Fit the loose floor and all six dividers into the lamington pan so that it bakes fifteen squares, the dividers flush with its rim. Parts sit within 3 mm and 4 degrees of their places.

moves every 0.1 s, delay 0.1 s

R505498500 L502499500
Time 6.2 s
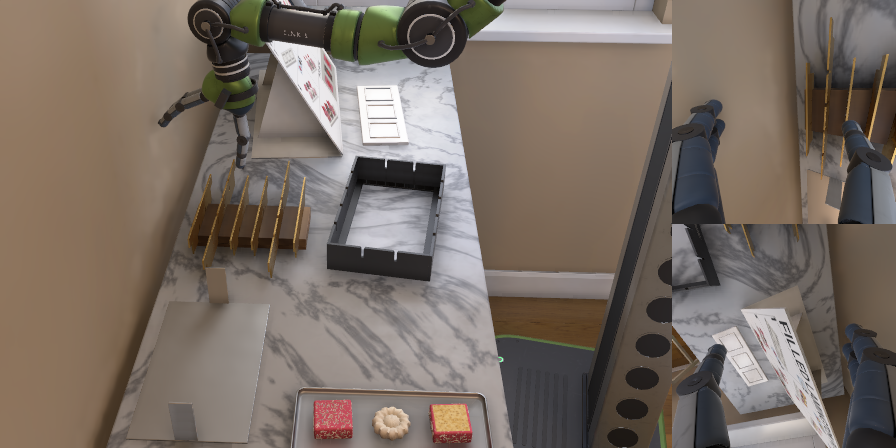C537 R469657612500600500403500524126t500425646i512574647m488574647e533571617 L441680550454588512585548479126t500575645i512426647m488426647e536618526

R503499499500501501500
R498501496502503504500
R489504490505507508500e505518492
R479506483508512514500e508529487
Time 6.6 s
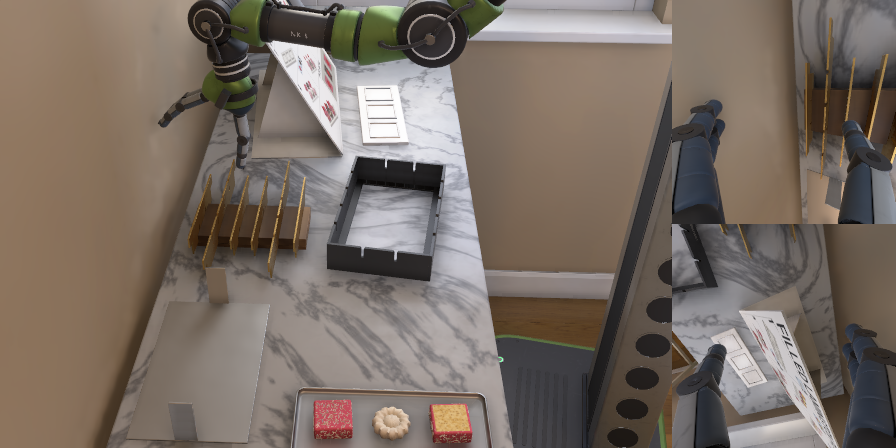C537 R467658611497600502404496527126t500425646i512574647m488574647e534571616 L441681550454588512585548479126t500575645i512426647m488426647e537618526

R472507475509518518500e514541483
R470505469508522521500e516540481
R473503467506523522500e517538481
R479499468503522520500e516533483
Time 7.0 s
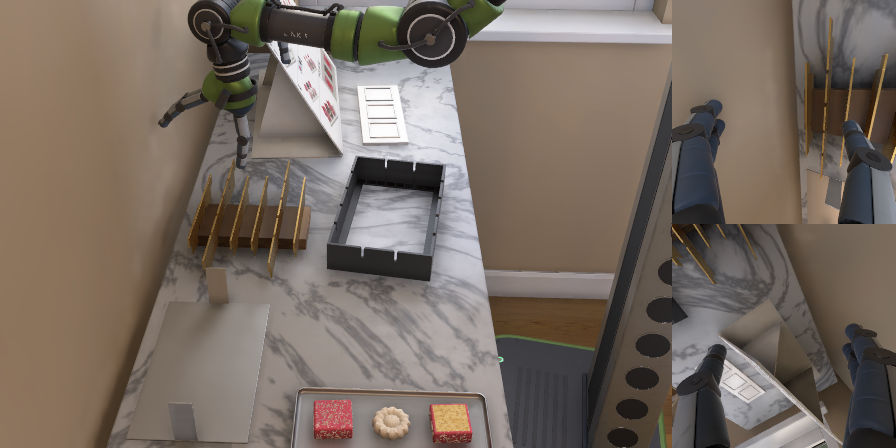C537 R456660602478596515415473546126t500425646i512574647m488574647e539586610 L441681550454588512585548479126t500575645i512426647m488426647e537618526

R486497473501518516500e514526487
R492497481499513511500e509516492
Re504507496
R500498497
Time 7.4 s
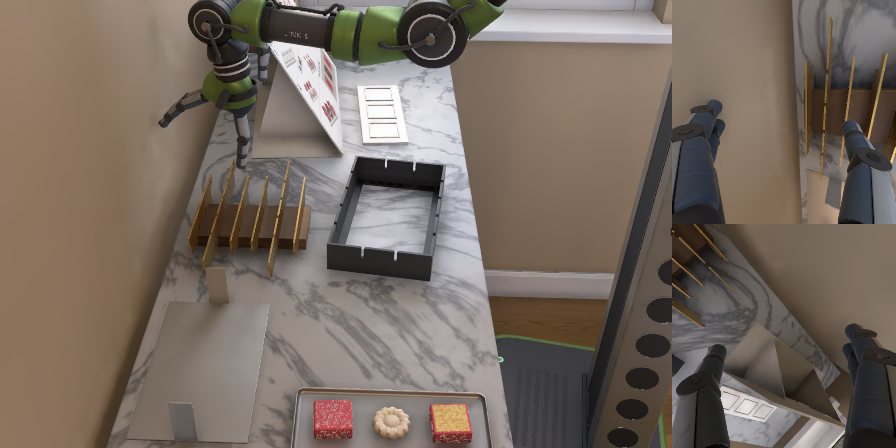C537 R451659595467592520430462560126t500425646i512574647m488574647e543593606 L441681550454588512585548479126t500575645i512426647m488426647e537618526

hold
hold
hold
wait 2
R504498502
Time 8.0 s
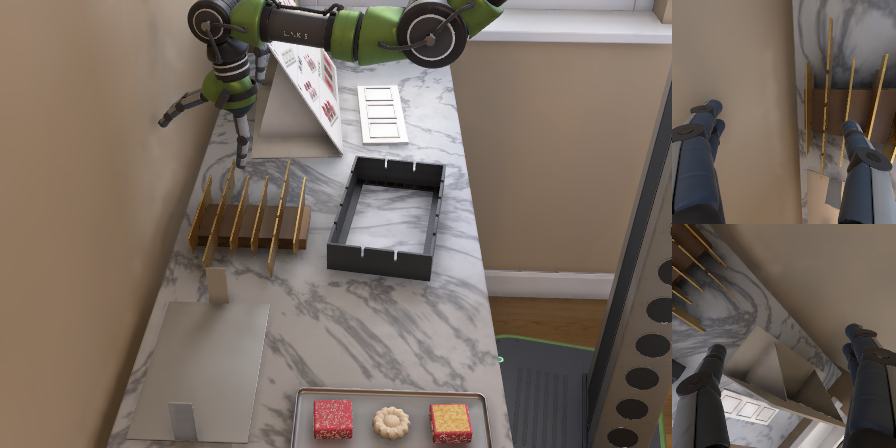C537 R451659595467592520430461560126t500425646i512574647m488574647e543594606 L441681550454588512585548479126t500575645i512426647m488426647e537618526

R505497502
hold
hold
hold
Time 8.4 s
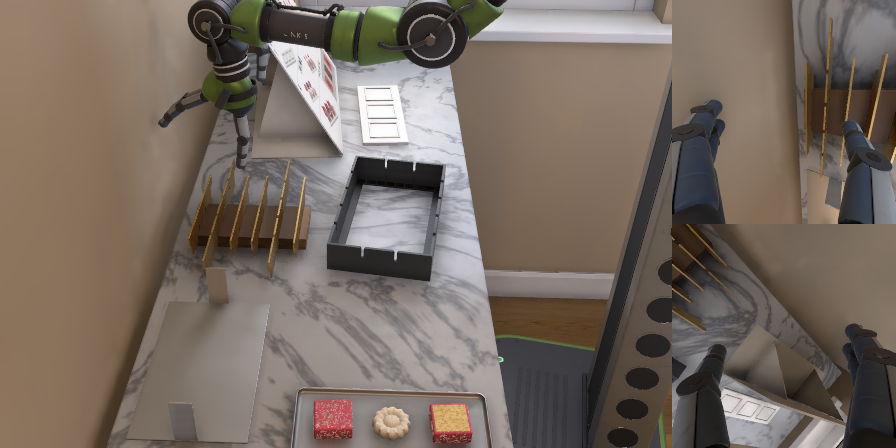C537 R451659595467592520430461560126t500425646i512574647m488574647e544596606 L441681550454588512585548479126t500575645i512426647m488426647e537618526

hold
R502505492498505502500t500504500i500496500m500496500 L506500495499506499500t500496500i500504500m500504500
R501511483495511505500t500512500i500488500m500488500 L511502488497512497500t500488500i500512500m500512500
R501521470490520508500 L517506477495521495500t500488500i500512500m500512500
R501528460486527510500t500511499i500489499m500489499 L521508468493529494500t500489500i500511500m500511500
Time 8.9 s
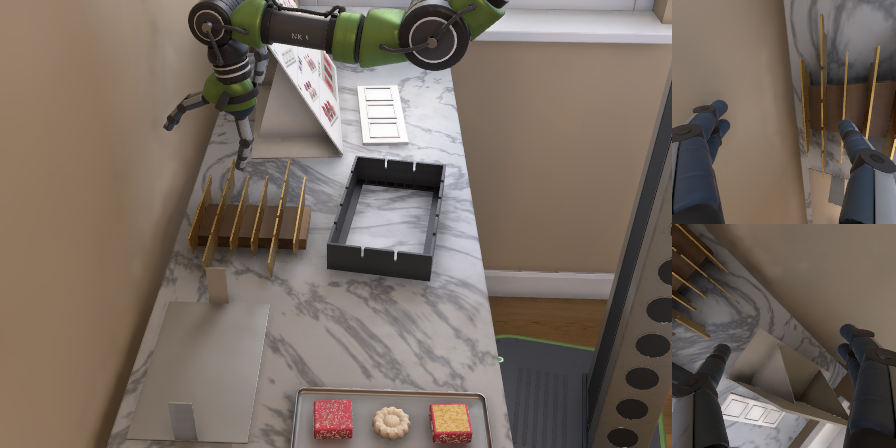C537 R451662591465592520438462569111t500435646i512563647m488563647e546598605 L444682546458589515583545468111t500565646i512436647m488436647e538619524

R504533455483532509500t500511500i500489500m500489500 L522510462492534494500t500489500i500511500m500511500
R509536454481534507500t500511500i500489500m500489500 L521510460490537494500t500489500i500511500m500511500
R516537456479535505500t500512500i500488500m500488500 L517511460489537495500t500489500i500511500m500511500
R521538459479535503500t500511500i500489500m500489500 L514511460488537496500t500489500i500511500m500511500
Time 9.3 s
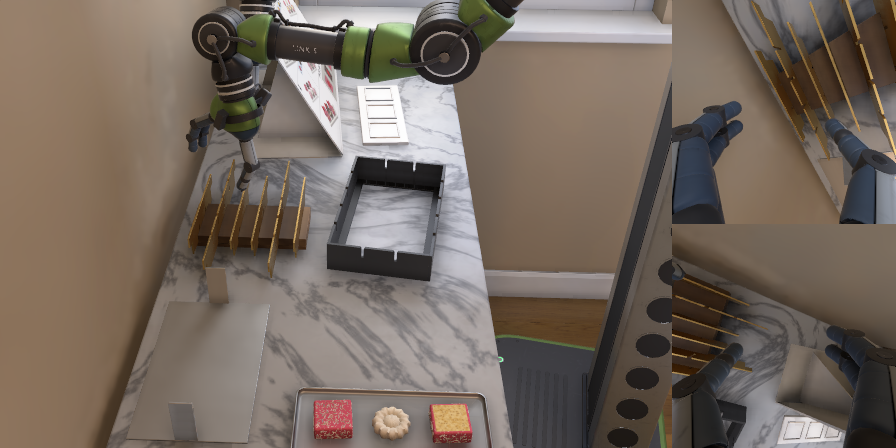C537 R453674575464592515472474593085t500448646i512551647m488550647e553607602 L450685533471594520565535433086t500552646i512449647m488449647e541623520

R528540462479536500500t500511500i500488500m500488500 L510511460488537497500t500489500i500511500m500511500
R534540465481536498500t500512500i500488500m500488500 L507511459487538498500t500489500i500511500m500511500
R540539469484536495500t500512500i500488500m500488500 L503511458487538500500t500489500i500512500m500512500
R543536474488534493500t500512500i500488500m500488500 L500512457487538501500t500488500i500512500m500512500
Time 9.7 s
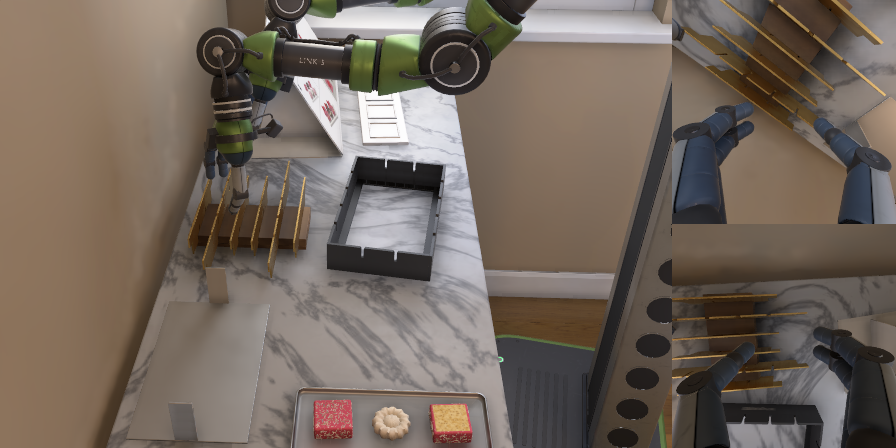C537 R463688563471595509513495599057t500462646i512536647m488536647e564618599 L453690519482597517531522407059t500539646i512462647m488462647e544625517

R538529480492528493500t500512500i500488500m500488500 L496511457488537503500t500488500i500512500m500512500
R531522487495521494500t500512500i500488500m500488500 L493511457488537505500t500487500i500513500m500513500
R519513493498512496500t500513500i500487500m500487500 L488511458489536506500t500487500i500513500m500513500
R510506498499506498500t500504499i500497499m500497499 L485510460490535507500t500496499i500503499m500503499
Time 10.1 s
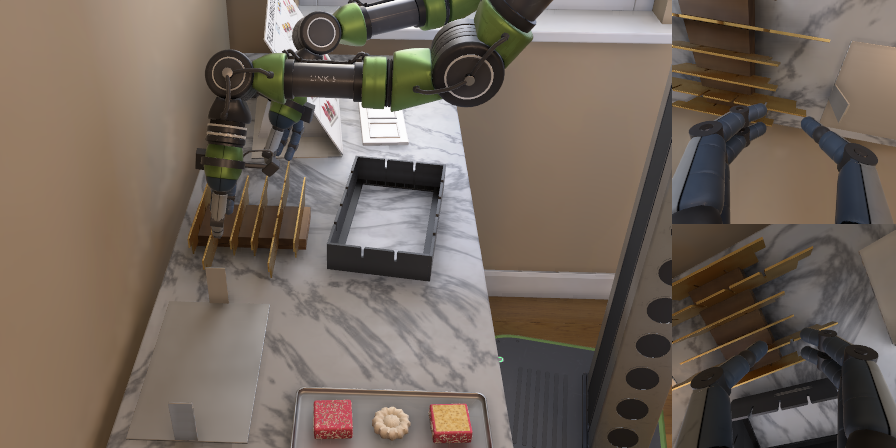C537 R474696557480598508540500592028t500477646i512522647m488522647e571624598 L450694505484598512488510401029t500524646i512477647m488477647e548628512

Rt500514495i500489497m500489497 L485509467492529506500t500486495i500511497m500511497
Rt500503499i500498499m500498499 L488506475494522506500t500497499i500503499m500503499
Rt500512496i500490497m500490497 L493503486496513504500t500487495i500511497m500511497
Rt500498502i500500501m500500501 L498500494t500502502i500500501m500500501
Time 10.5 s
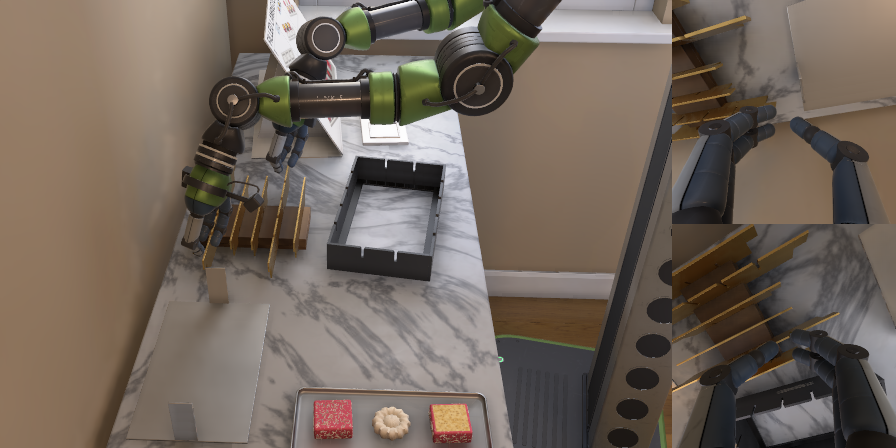C537 R474697557481598509541500591012t500486643i512515645m488515645e572624598 L445697495482598509460501408013t500515643i512484645m488484645e549629509

Rt500503500i500497500m500497500 Lt500496499i500503499m500503499
Rt500510496i500491498m500491498 Lt500489496i500509497m500509497
Rt500496501i500502501m500502501 Lt500500501i500501500m500501500
Rt500493503 Lt500507503i500496502m500496502
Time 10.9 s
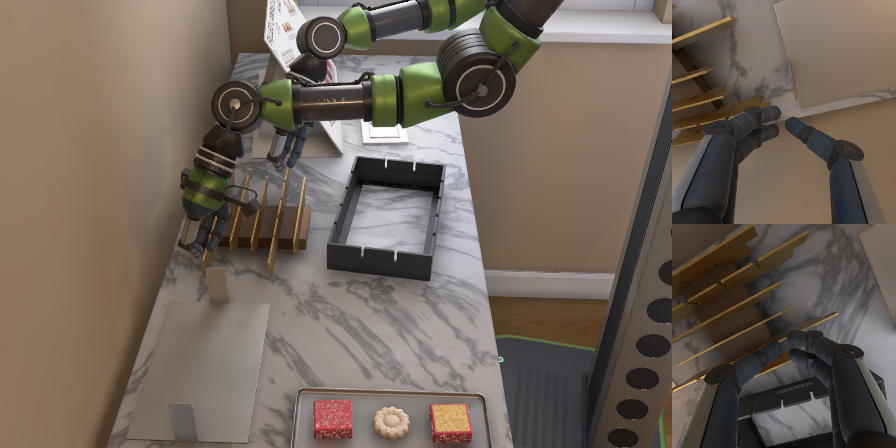C537 R474697557481598509541500591000t500492642i512510644m488510644e572624598 L445697494481598508458500409000t500507641i512491643m488491643e549629509

Li500493503m500493503
Ri500503501m500503501
R500499500 L502498502
L503498502
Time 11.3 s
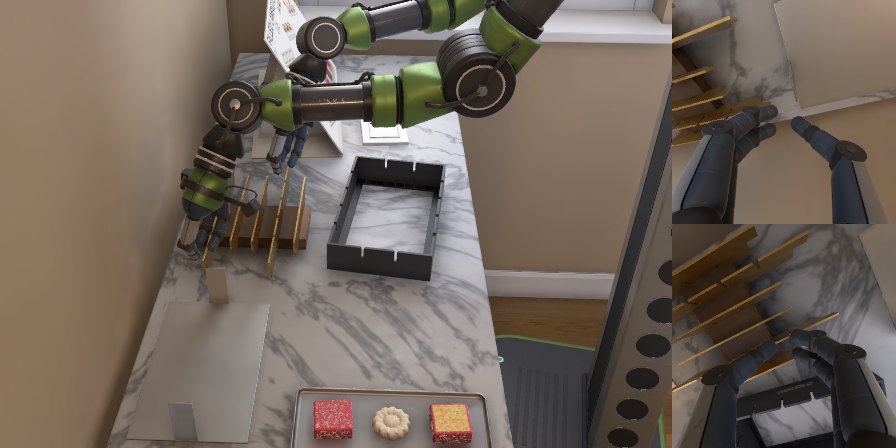C537 R474697557481598509541500591015t500483646i512516646m488516646e572624598 L445697494481598508458500409015t500517645i512484646m488484646e549629509

hold
hold
hold
B501500501
B506502509
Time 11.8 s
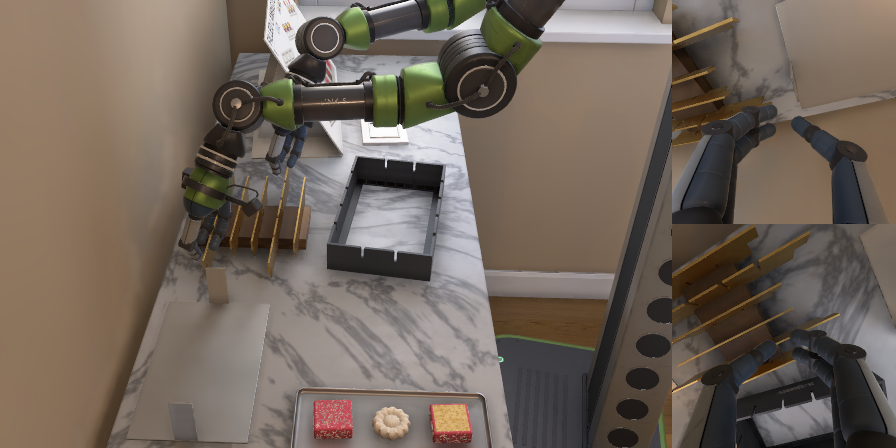C537 R474697557481598509541500591016t500483646i512516646m488516646e571623597 L446696495481598508458500409015t500517645i512484646m488484646e550629509

B516505524
B527510542
B536514556
B543517566
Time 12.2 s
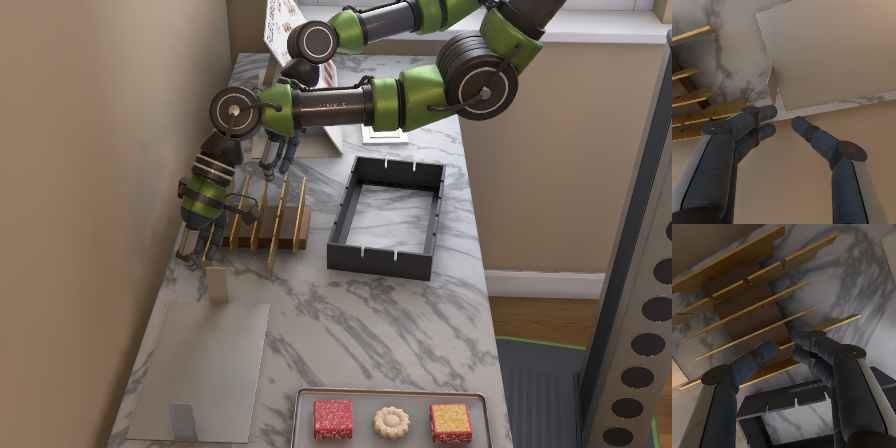C537 R467696544480598507533501594016t500483646i512516646m488516646e557623590 L445695479480598506466499406015t500517645i512484646m488484646e545629499

B546517570
B545517569
B540516563
B533513552
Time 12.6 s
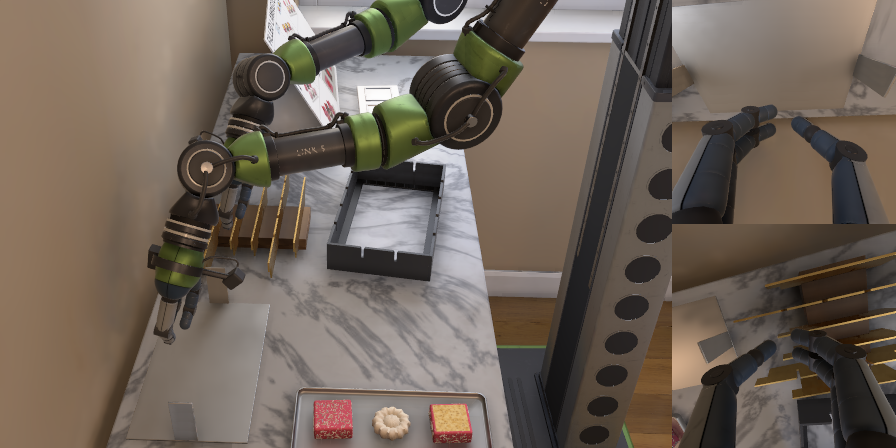C537 R452698508480598503515500599016t500483646i512516646m488516646e533623572 L442697440480598503485500401015t500517645i512484646m488484646e539629481

B523509537
B512504519
hold
hold
